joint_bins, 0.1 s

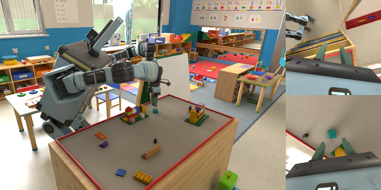R joints 138 15 -109 89 -71 77 49, 520 -40 78, 0 0 -100, 34 -94 0, 54. L joints 131 59 -81 114 103 -104 -11, 451 292 165, 0 0 -100, 93 38 0, 42. Torso joints 368. Base. Camera 595 -1167 598, -12 92 -38, 99 14 2

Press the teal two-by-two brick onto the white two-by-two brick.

127 127 127 127 126 126 130 126 128 128 128 128 128 128 128 98 128 128 128 128
